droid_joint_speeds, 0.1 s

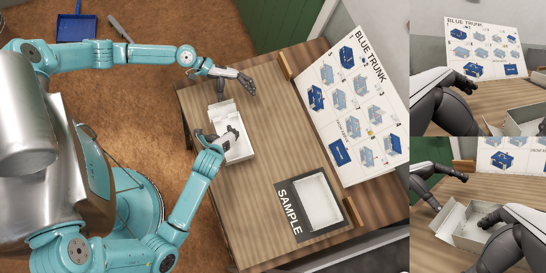R joints 34 12 -42 92 31 -62 64, 502 30 45, -15 65 -74, 97 -4 -23, 96, tips 15 -13 123, 21 103 125, 8 107 125. L joints 38 25 -35 69 88 -29 -4, 613 115 59, 13 -77 -63, -97 4 -24, 96, tips 10 14 122, 21 -105 124, 4 -106 125. Torso joints 331. Base. Camera 332 -340 1220, 11 30 -95, 94 -33 0

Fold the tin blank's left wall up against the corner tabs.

[0.00, 0.00, 0.00, 0.00, 0.00, 0.00, 0.00, 0.00, 0.000, 0.000, 0.000, 0.000, 0.000, 0.000, -0.010, 0.002, -0.004, 0.03, -0.03, -0.11, 0.13, -0.33, 0.07, 0.40, 0.00, 0.012, -0.002, 0.004, 0.000, 0.000, 0.000, 0.000, 0.000, 0.000, 0.000, 0.000, 0.000, 0.00]
